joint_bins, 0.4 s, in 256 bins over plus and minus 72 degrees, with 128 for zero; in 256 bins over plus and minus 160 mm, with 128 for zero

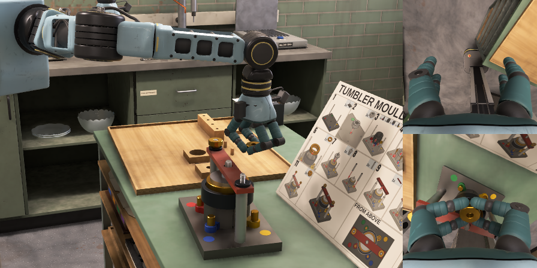R joints 65 109 -74 75 -80 84 -120, 261 -692 148, 0 1 -100, -5 -100 -1, 0, tips 19 -8 107, 19 8 107, -19 10 108, -19 -10 108. L joints 101 37 -84 101 -79 100 -24, 453 114 247, 0 0 -100, 0 -100 0, 112, tips 19 66 131, 19 -66 131, -19 -66 131, -19 66 131. Torso joints 775. Base. Camera -579 -1435 576, 64 69 -32, 73 -68 1

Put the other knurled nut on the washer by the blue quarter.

132 135 125 107 129 135 82 0 128 128 128 128 128 128 128 128 128 128 128 128 128 128 128 128 128 128 128 255 128 128 128 128 128 128 128 128 128 128 128 128 128 128 128 128
